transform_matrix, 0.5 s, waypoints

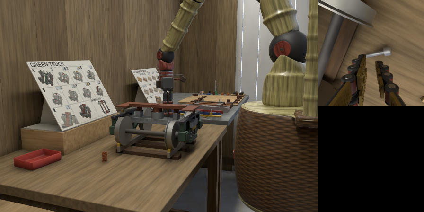R 537 -193 98, -5 6 -100, 47 -88 -8, 17. Base. Camera 62 1103 364, 37 -92 -16, -93 -37 -1
matrix: 0.882 0.469 -0.050 0.537 0.471 -0.880 0.060 -0.193 -0.016 -0.076 -0.997 0.098; gripper: 0.017
base: 0.000 0.000 0.000

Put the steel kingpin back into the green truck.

matrix: 0.062 0.986 -0.152 0.551 0.983 -0.034 0.180 -0.210 0.172 -0.161 -0.972 0.077; gripper: 0.044
